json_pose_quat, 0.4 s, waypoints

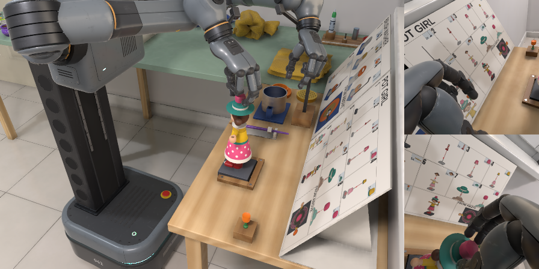R 563 -92 241, -1 -1 -100, 93 -38 0, 32, tips 17 23 124, 26 71 124, 6 71 124, -13 40 66. L 640 132 190, -23 -31 -92, -81 59 0, 30, tips 17 -14 124, 26 -78 125, 6 -44 75, -13 -41 66. Base. Camera 836 -779 680, -39 70 -60, 88 46 -3
{"right": {"position": [0.563, -0.092, 0.241], "rotation": [0.003, 0.831, 0.557, -0.007], "gripper": 0.032, "thumb": [0.017, 0.023, 0.124], "index": [0.026, 0.071, 0.124], "middle": [0.006, 0.071, 0.124], "ring": [-0.013, 0.040, 0.066]}, "left": {"position": [0.640, 0.132, 0.190], "rotation": [0.177, 0.445, -0.873, 0.089], "gripper": 0.030, "thumb": [0.017, -0.014, 0.124], "index": [0.026, -0.078, 0.125], "middle": [0.006, -0.044, 0.075], "ring": [-0.013, -0.041, 0.066]}, "base": [0.000, 0.000, 0.000]}

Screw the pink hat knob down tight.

{"right": {"position": [0.562, -0.092, 0.241], "rotation": [-0.001, 0.524, 0.852, -0.003], "index": [0.025, 0.071, 0.124], "ring": [-0.013, 0.041, 0.066]}, "left": {"position": [0.641, 0.132, 0.190], "index": [0.027, -0.078, 0.125]}}
